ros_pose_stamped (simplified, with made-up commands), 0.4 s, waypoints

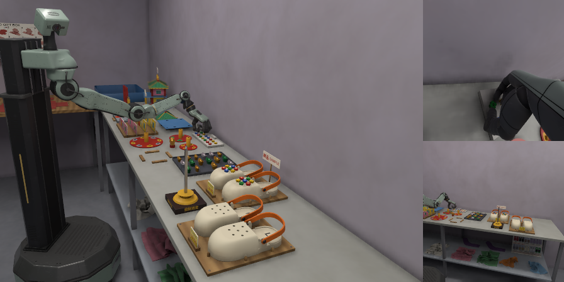R 740 447 16, 0 0 -100, 96 -28 0, 13, tips 22 34 128, 23 79 131, 8 53 89, -13 48 80. Base. Camera 915 -1581 667, -5 94 -33, 100 7 4
pose: {position: {x: 0.7401, y: 0.4466, z: 0.0162}, orientation: {x: -0.801, y: -0.598, z: 0.000, w: 0.002}}
gripper: {position: 0.0131}
thumb: {thumb_x: 0.0222, thumb_y: 0.0337, thumb_z: 0.1284}
index: {index_x: 0.0234, index_y: 0.0791, index_z: 0.1309}
middle: {middle_x: 0.0079, middle_y: 0.0526, middle_z: 0.0892}
ring: {ring_x: -0.0132, ring_y: 0.0483, ring_z: 0.0797}
base: {forward: 0.0000, left: 0.0000, turn_left: 0.000}

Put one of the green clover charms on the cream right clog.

pose: {position: {x: 0.7404, y: 0.4466, z: 0.0166}, orientation: {x: -0.801, y: -0.598, z: 0.000, w: 0.002}}
gripper: {position: 0.0053}
thumb: {thumb_x: 0.0222, thumb_y: 0.0387, thumb_z: 0.1284}
index: {index_x: 0.0239, index_y: 0.0730, index_z: 0.1305}
ring: {ring_x: -0.0132, ring_y: 0.0483, ring_z: 0.0790}
